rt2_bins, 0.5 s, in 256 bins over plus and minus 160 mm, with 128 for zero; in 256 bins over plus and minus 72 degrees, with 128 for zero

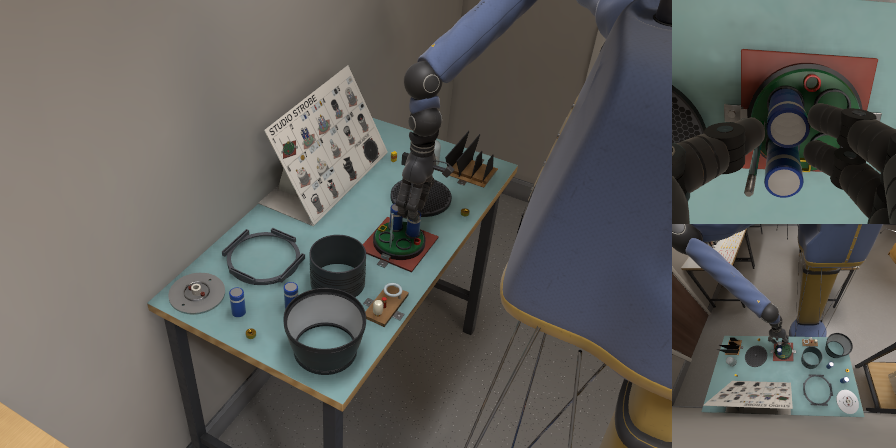R 548 -367 878, 0 2 -100, 0 100 2, 30, tips 0 -26 176, 15 27 178, -15 27 178. Base. Camera -36 996 2070, 40 -65 -65, -85 -52 0

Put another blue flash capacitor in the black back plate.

0 143 167 190 128 129 115 171 128 122 128 128 132 128 128 133 128 128 128 128
